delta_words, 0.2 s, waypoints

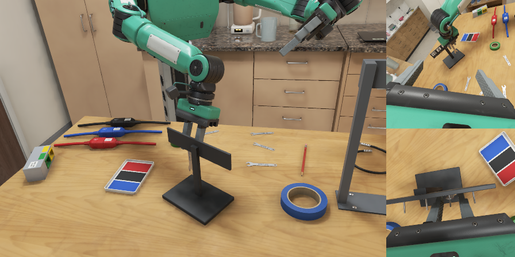R -41 450 698, -26 93 -27, -73 -1 68, 30. L 253 239 861, -79 45 -41, -10 57 82, 110. Camera 1458, -4 49 87, 100 8 0

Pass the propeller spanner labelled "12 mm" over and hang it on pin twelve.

R right 1 up 1 away 1 tipaway 0 L right 0
